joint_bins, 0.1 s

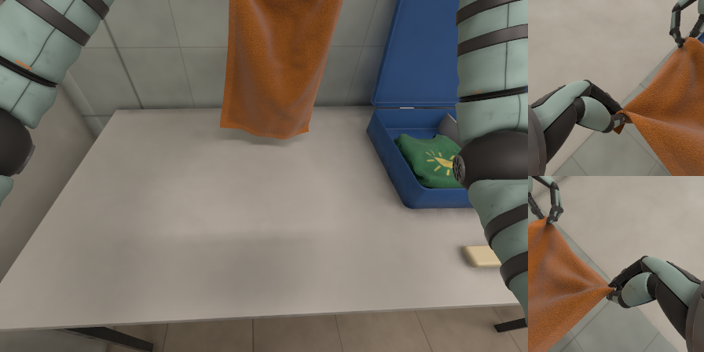R joints 87 37 0 68 73 -69 7, 746 -191 457, 66 35 -67, 57 34 74, 0, tips 11 37 103, 16 50 106, 3 42 103. L joints 99 36 -35 66 62 -50 33, 748 32 455, 66 -35 -67, -57 35 -74, 0, tips 12 -37 102, 16 -48 105, 3 -49 104. Torso joints 174. Base. Head -3 36. Camera 194 -5 507, 66 -4 -75, -5 -100 1

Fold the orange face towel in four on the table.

126 128 128 129 128 129 128 0 128 128 128 128 128 128 128 128 128 126 128 128 129 127 128 129 0 128 128 128 128 128 128 128 128 128 128 128 128 128 128 128
